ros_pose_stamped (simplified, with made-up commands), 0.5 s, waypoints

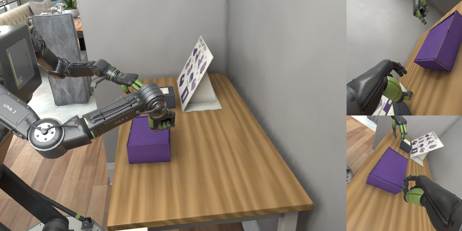R 566 -158 140, -1 0 -100, 21 98 0, 0, tips 32 78 94, 29 110 121, 6 40 64, -10 38 59, -22 37 55. L 472 237 124, 53 -1 -85, -70 56 -44, 52, tips 15 -13 124, 24 -80 125, 6 -80 125, -10 -41 66, -21 -39 60. Base. Camera 621 -1114 701, 0 89 -45, 100 -3 -6
right_pose: {position: {x: 0.5660, y: -0.1577, z: 0.1400}, orientation: {x: -0.105, y: -0.995, z: 0.002, w: 0.004}}
right_gripper: {position: 0.0000}
right_thumb: {thumb_x: 0.0325, thumb_y: 0.0780, thumb_z: 0.0942}
right_index: {index_x: 0.0287, index_y: 0.1098, index_z: 0.1212}
right_middle: {middle_x: 0.0058, middle_y: 0.0400, middle_z: 0.0641}
right_ring: {ring_x: -0.0099, ring_y: 0.0379, ring_z: 0.0589}
right_little: {little_x: -0.0221, little_y: 0.0372, little_z: 0.0549}
left_pose: {position: {x: 0.4723, y: 0.2366, z: 0.1241}, orientation: {x: -0.449, y: 0.850, z: -0.132, w: 0.242}}
left_gripper: {position: 0.0522}
left_thumb: {thumb_x: 0.0151, thumb_y: -0.0130, thumb_z: 0.1244}
left_index: {index_x: 0.0236, index_y: -0.0801, index_z: 0.1255}
left_middle: {middle_x: 0.0062, middle_y: -0.0802, middle_z: 0.1251}
left_ring: {ring_x: -0.0100, ring_y: -0.0406, ring_z: 0.0656}
left_little: {little_x: -0.0215, little_y: -0.0392, little_z: 0.0602}
base: {forward: 0.0000, left: 0.0000, turn_left: 0.000}

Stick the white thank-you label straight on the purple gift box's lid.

right_pose: {position: {x: 0.5695, y: -0.1612, z: 0.1408}, orientation: {x: -0.097, y: -0.995, z: 0.002, w: 0.004}}
right_thumb: {thumb_x: 0.0331, thumb_y: 0.0783, thumb_z: 0.0946}
right_index: {index_x: 0.0279, index_y: 0.1101, index_z: 0.1213}
right_middle: {middle_x: 0.0058, middle_y: 0.0396, middle_z: 0.0641}
right_ring: {ring_x: -0.0099, ring_y: 0.0380, ring_z: 0.0589}
right_little: {little_x: -0.0217, little_y: 0.0370, little_z: 0.0554}
left_pose: {position: {x: 0.4551, y: 0.3230, z: 0.1190}, orientation: {x: -0.633, y: 0.665, z: -0.154, w: 0.366}}
left_gripper: {position: 0.0525}
left_thumb: {thumb_x: 0.0152, thumb_y: -0.0126, thumb_z: 0.1246}
left_index: {index_x: 0.0237, index_y: -0.0803, index_z: 0.1255}
left_middle: {middle_x: 0.0062, middle_y: -0.0802, middle_z: 0.1249}
left_ring: {ring_x: -0.0100, ring_y: -0.0406, ring_z: 0.0665}
left_little: {little_x: -0.0214, little_y: -0.0392, little_z: 0.0591}
base: {forward: 0.0001, left: -0.0002, turn_left: 0.000}
